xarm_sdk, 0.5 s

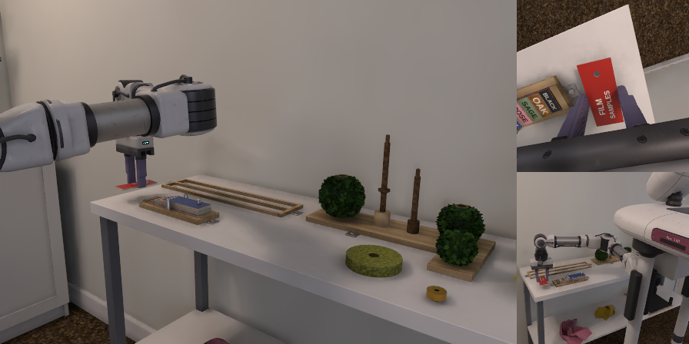R 724 286 827, -1 0 -100, 14 99 0, 41. Base. Camera 46 -623 1105, 78 59 -23, 61 -80 0
arm.set_servo_cartesian([724.3, 286.3, 826.8, -179.9, -0.3, 171.7])
arm.set_gripper_position(316)
base.move(0.0, 0.0, 0.0)

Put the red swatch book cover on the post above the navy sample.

arm.set_servo_cartesian([722.0, 245.7, 849.3, -179.4, 0.0, 114.7])
arm.set_gripper_position(244)
base.move(-0.1, 0.1, 0.0)
